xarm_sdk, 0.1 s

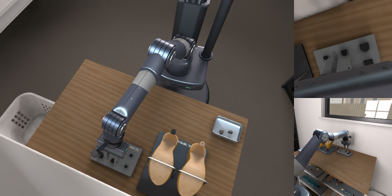R 728 -178 64, 34 -6 -94, -15 -99 0, 31. Base. Camera 891 -4 978, -45 -10 -89, -25 97 2
arm.set_servo_cartesian([728.5, -177.6, 64.0, 179.7, -20.0, -8.8])
arm.set_gripper_position(238)
base.move(0.0, 0.0, 0.0)

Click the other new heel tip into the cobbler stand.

arm.set_servo_cartesian([728.2, -176.8, 50.9, 179.7, -20.0, -8.8])
